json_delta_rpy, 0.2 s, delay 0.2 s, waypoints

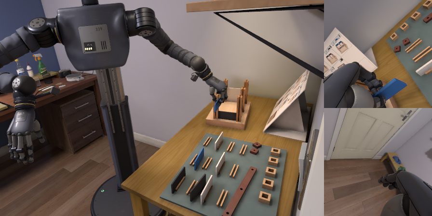R 483 -208 253, 0 0 -100, 100 0 0, 96, tips 15 -12 123, 21 106 124, 4 106 125, -13 107 122, -28 104 102. L 146 552 181, -13 7 -99, -58 -81 2, 3, tips 15 -39 124, 23 -56 126, 6 -57 125, -10 -41 59, -22 -40 54. Base. Camera 1175 178 664, -90 7 -42, 12 99 -9

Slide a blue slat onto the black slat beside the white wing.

{"right": {"position": {"x": 0.2, "y": 0.4, "z": -0.2}}, "left": {"position": {"x": -61.5, "y": 75.0, "z": 32.4}, "rotation": {"roll": 1.0, "pitch": -0.6, "yaw": -1.7}, "grip": 0.00, "thumb": {"thumb_x": 1.0, "thumb_y": -5.0, "thumb_z": -1.4}, "index": {"index_x": -0.3, "index_y": 2.8, "index_z": -0.9}, "middle": {"middle_x": -0.3, "middle_y": 2.4, "middle_z": 0.0}, "ring": {"ring_x": -0.1, "ring_y": -0.1, "ring_z": -0.3}, "little": {"little_x": 0.3, "little_y": 0.0, "little_z": 0.1}}, "base": {"forward": 0.1, "left": 0.0, "turn_left": 0.0}}
